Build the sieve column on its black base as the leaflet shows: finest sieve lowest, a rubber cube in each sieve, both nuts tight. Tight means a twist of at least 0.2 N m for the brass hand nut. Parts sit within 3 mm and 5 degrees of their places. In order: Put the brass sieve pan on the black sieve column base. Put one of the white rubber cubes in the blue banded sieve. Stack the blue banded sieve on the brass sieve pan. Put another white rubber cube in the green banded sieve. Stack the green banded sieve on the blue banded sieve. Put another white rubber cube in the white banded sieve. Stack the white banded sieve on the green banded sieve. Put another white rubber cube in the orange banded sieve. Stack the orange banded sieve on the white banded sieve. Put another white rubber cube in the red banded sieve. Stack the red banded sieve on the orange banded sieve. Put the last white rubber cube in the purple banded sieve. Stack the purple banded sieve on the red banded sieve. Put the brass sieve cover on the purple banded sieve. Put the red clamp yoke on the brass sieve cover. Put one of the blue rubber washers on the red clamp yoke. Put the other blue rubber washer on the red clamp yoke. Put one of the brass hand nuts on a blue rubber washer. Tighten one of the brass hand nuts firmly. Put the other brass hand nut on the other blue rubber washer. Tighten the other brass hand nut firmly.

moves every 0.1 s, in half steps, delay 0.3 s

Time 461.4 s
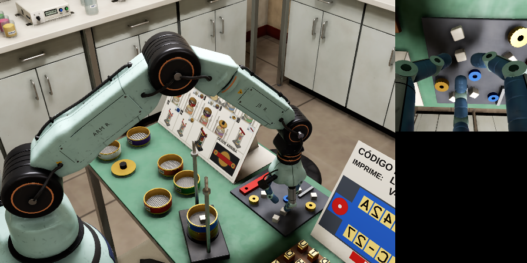C536 R550722461500600500483500599030t500477647i520511647m480511647e484605444

R500510500
hold
hold
Rt500505500i496497500m505498500
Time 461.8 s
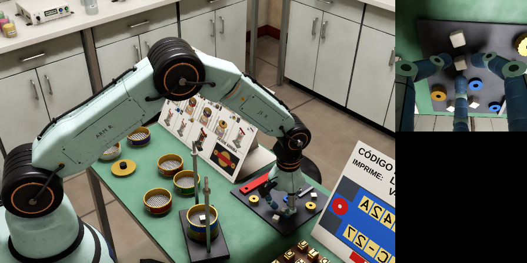C536 R550726461500600500482500598030t500477647i520511647m480511647e485607444

hold
Rt500505500i495497500m505497500
Rt500505500i495498500m505497500
Rt500505500i495498500m505497500
Rt500501500i495497500m501499500
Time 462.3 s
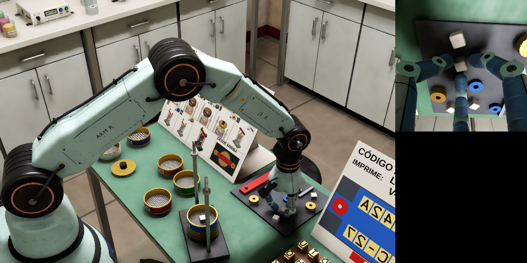C536 R550726461500600500482500598021t500482647i517509647m484510647e485607444

Rt500503499i497498499m504498498
Rt500506497i493496496m508495495
Rt500505497i495497496m507496496
Rm506496497
R500498500
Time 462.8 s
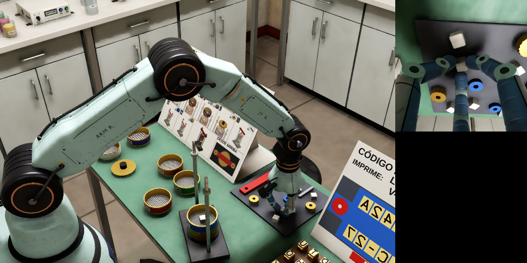C536 R550726461500600500482500598015t500484647i513507647m487508647e485607444

R500480500m505496498
R496458502
R477444517500502500500
R452444535500506500500
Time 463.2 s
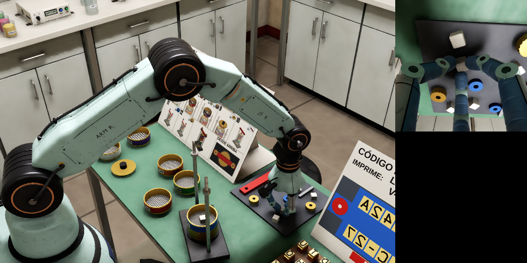C536 R550725461500600500482500598014t500484646i513507646m487508647e484606444

R431458553500510500500
R418476561500512503500
R414490565500512503500i496498498m505496497
R413500567500512500500t500505498i495497498m506496496
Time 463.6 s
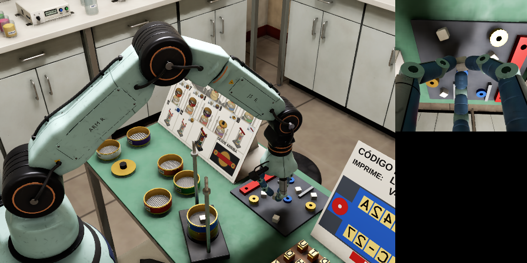C536 R541714468501600500487500599014t500484646i513507646m487508647e476596446

R408506563500512500500i496497498m505496497
R407508556501512501500
R402508543501510501500i495497498m506496497
R397504531501510501500i494497497m506495497
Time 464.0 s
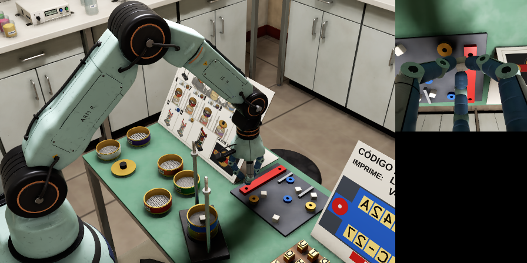C536 R524713480501600500495500600014t500484646i513507646m487508647e468590451

R394504525501510501500t500506498i493496497m507495497
R395504521500508503500
R410504519500506503500i494496497m507495496
R431502514501506501500
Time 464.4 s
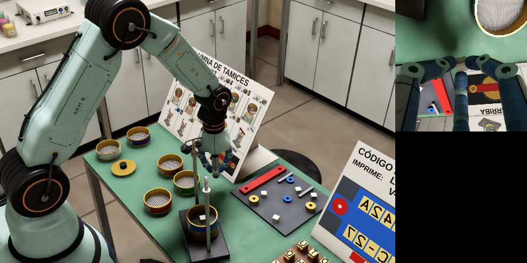C536 R499714490501600500504500600014t500484647i513507646m487507647e455583456

R462502506i495497498m506495497
Rt500505498i496498498m505496497
Rm504496497
R501500501
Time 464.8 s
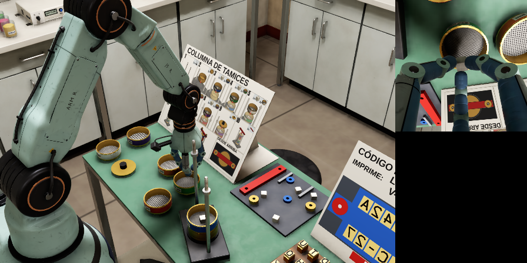C536 R484715492501600500508500600014t500484647i513507647m487507647e448579458

hold
hold
R500520500
R499540499
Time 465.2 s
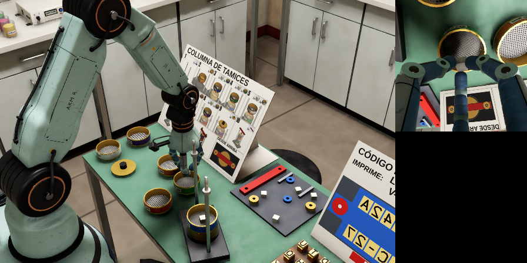C536 R484715493500600500508500600014t500484647i513507647m487507647e448579458

R499544501499500501500
R499536501
R500528500
R500520500t500504498i497498498m504497498
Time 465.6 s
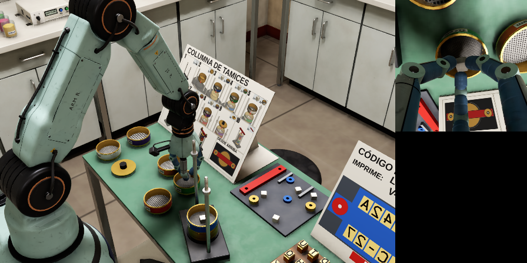C536 R484721493500600500508500600014t500484647i513507647m487507646e452583461

R500510500t500501500i499499500m501499500
Rt500499500i501501500m499501500
Rt500497500i502501500m497501500
hold
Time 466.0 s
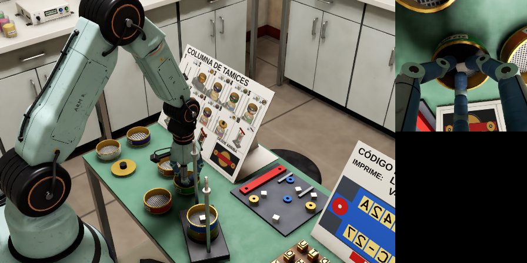C536 R484726493500600500508500600015t500484647i513508647m486508647e454586463

hold
hold
Ri502501500
R500498500t500498500i504502500m497502500
